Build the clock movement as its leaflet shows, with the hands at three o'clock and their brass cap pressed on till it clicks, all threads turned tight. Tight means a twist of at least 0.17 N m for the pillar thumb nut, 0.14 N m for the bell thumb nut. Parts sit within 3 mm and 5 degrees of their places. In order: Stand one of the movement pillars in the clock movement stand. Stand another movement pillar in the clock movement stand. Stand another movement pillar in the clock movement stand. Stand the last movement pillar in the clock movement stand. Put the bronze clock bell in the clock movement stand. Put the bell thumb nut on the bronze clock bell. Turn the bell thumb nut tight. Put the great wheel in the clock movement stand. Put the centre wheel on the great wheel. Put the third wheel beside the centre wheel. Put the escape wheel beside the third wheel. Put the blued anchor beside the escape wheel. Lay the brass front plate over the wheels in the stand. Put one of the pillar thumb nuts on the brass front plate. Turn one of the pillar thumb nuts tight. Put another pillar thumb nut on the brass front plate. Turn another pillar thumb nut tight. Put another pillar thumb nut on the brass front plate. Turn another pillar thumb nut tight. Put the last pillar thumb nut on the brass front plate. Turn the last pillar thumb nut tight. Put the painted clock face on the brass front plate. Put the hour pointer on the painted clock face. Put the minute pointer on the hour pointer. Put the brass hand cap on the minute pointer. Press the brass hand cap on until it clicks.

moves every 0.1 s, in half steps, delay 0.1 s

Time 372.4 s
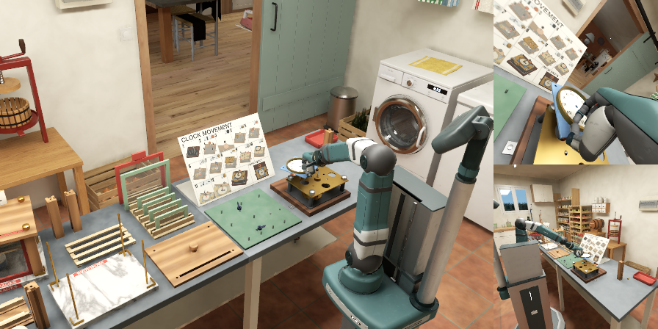C532 R565756650495598519476481595000t517538606i519552608m507545563e601670539

B540501524
B528501518
R504500502 B515500509
B505500498
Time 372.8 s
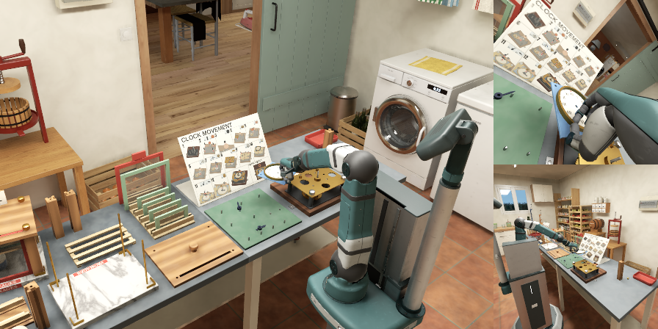C532 R545756639494598518470481593000t517538606i519552608m507545563e586670529

B500500484
B499500468
B500500453
R500498500 B500500441
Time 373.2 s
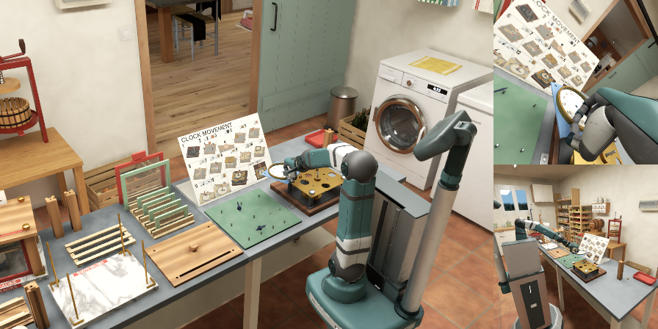C532 R552756642495598519475481595000t517538606i519552608m507545563e585670529

B500500432
R503498500 B500500426
B500500425
B500500427
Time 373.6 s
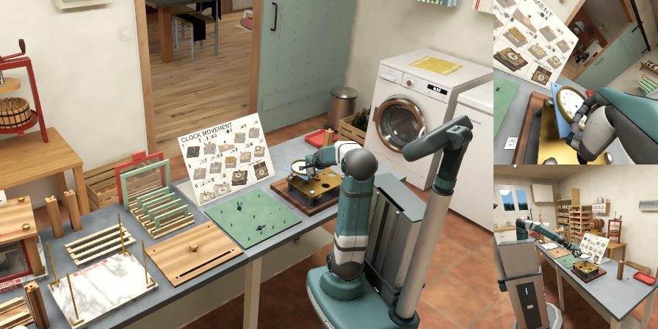C532 R575756649499598519494481598000t517538606i519552608m507545563e585670532

B500500434
B500500445
B500500459
R498498499 B500500475
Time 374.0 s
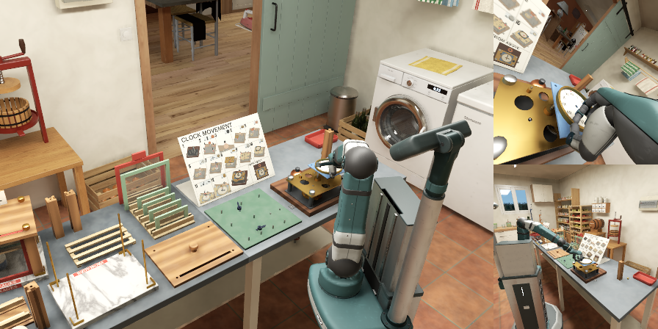C532 R597756652502598519512481597000t517538606i519552608m507545563e586670535

hold
R497500501
Rt504515492i504483484
hold
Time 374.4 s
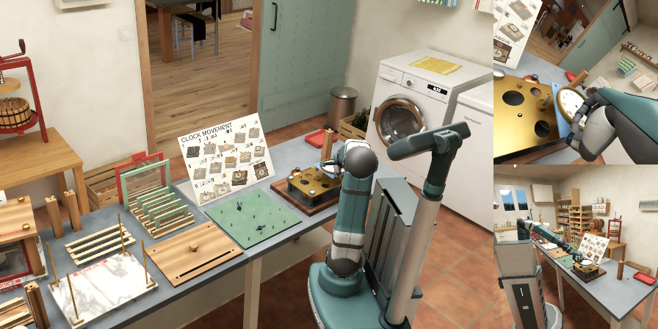C532 R600756652503598519515481597000t517538606i519552608m507545563e586670535

hold
R487498500500498500500
R471498498502494501500
R454496498501492503500
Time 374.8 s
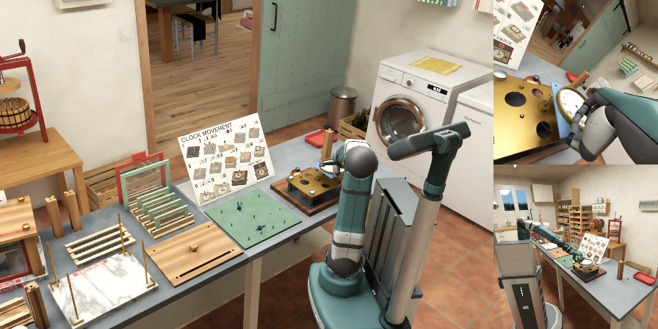C532 R598756652502598519513481597000t517538606i519552608m507545563e586670535

R445496497501490503500
R446498498501490503500
R455504499501492503500
R469512499
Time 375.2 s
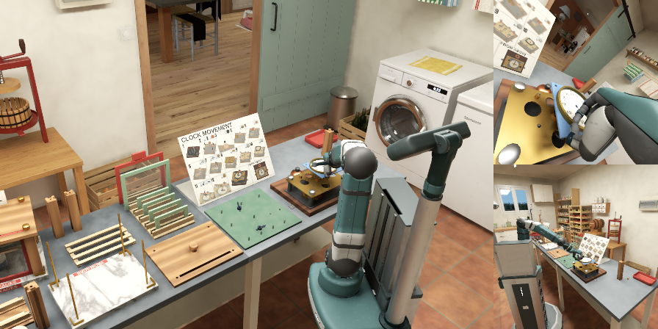C532 R588756651500598519507481598000t517538606i519552608m507545563e586670534

R480520499499496502500
R489514499500498500500
R496504500
hold
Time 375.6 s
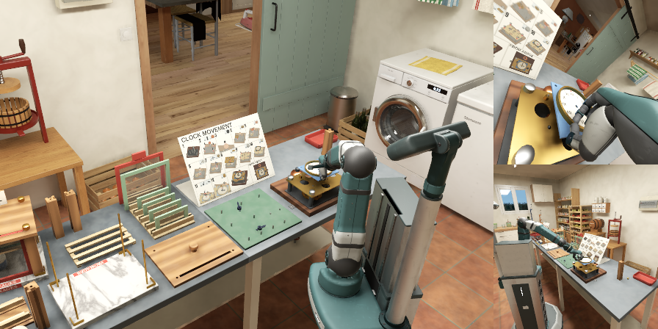C532 R585759651499598519505481598000t517538606i519552608m507545563e585670535

hold
R499506502
R496512503
R497516501499500502500
R500512500
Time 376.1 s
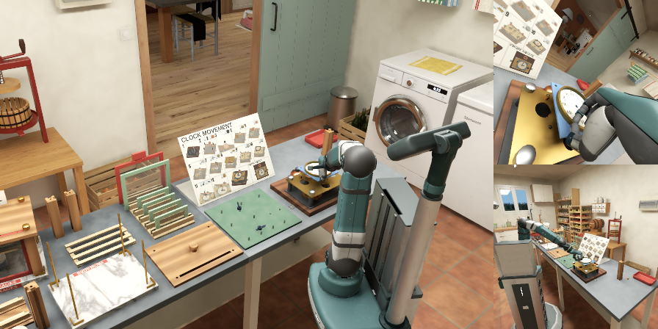C532 R585760651499598519505481598000t517538606i519552608m507545563e585670536

R500508500
hold
hold
hold
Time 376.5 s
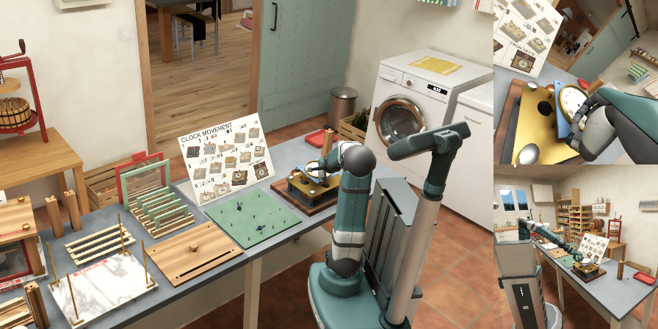C532 R585762651498598519506481598000t517538606i519552608m507545563e585670537

R500494500
R500488500
R500484500
R499484502
